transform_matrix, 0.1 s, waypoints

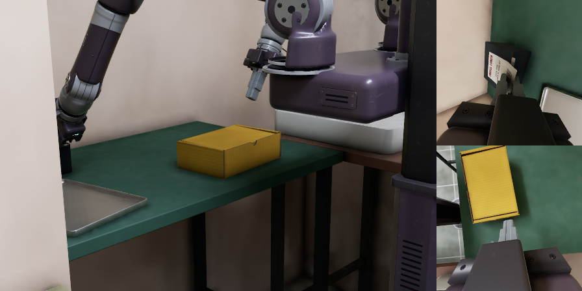R 478 -147 152, 2 47 -88, 100 6 6, 0. L 643 373 86, 71 -1 -70, -70 0 -71, 14. Base. Camera -617 1068 443, 69 -68 -26, -71 -71 -1
right matrix: -0.080 0.997 0.022 0.478 0.879 0.061 0.472 -0.147 0.469 0.057 -0.881 0.152; gripper: 0.000
left matrix: -0.012 -0.704 0.710 0.643 -1.000 0.004 -0.013 0.373 0.006 -0.710 -0.704 0.086; gripper: 0.014
base: 0.000 0.000 0.000

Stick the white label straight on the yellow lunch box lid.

right matrix: -0.082 0.996 0.024 0.479 0.879 0.060 0.474 -0.147 0.471 0.060 -0.880 0.152
left matrix: -0.021 -0.701 0.712 0.643 -1.000 0.011 -0.018 0.373 0.005 -0.713 -0.701 0.086
